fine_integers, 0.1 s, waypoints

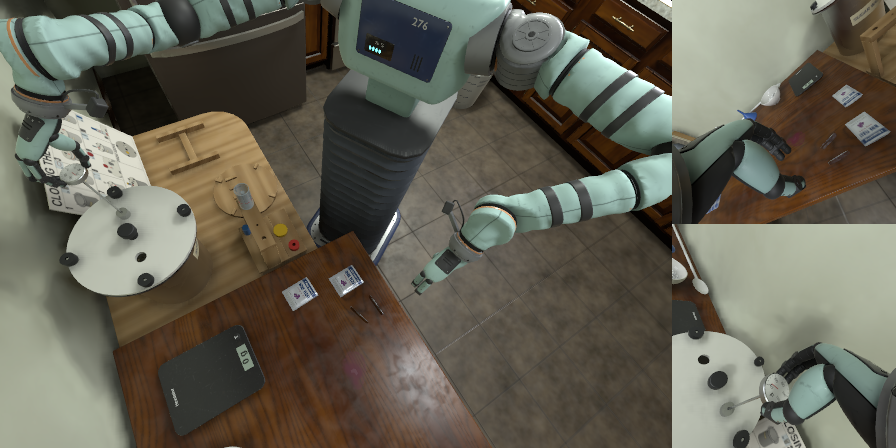R 638 -370 390, -1 -1 -100, 99 -15 -1, 35, tips 13 14 104, 18 62 105, 4 62 105. L 411 288 223, 0 0 -100, -97 26 0, 32, tips 13 -17 104, 17 -61 105, 3 -62 105. Base. Camera 696 170 868, -41 -16 -90, -50 87 7
63772,-37027,38999,-23841,-20435,245,3534,1279,1379,10432,1839,6179,10518,378,6166,10532,41117,28841,22275,19070,-24921,-17,3243,1255,-1671,10439,1749,-6140,10505,328,-6207,10536,0,0,0

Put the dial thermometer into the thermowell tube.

63772,-37027,37499,-23814,-20413,83,2095,1443,3094,10123,1705,5068,10237,343,5556,10315,41113,28861,22270,19072,-24923,-19,3279,1253,-1637,10368,1745,-6132,10502,330,-6228,10535,15,12,-5
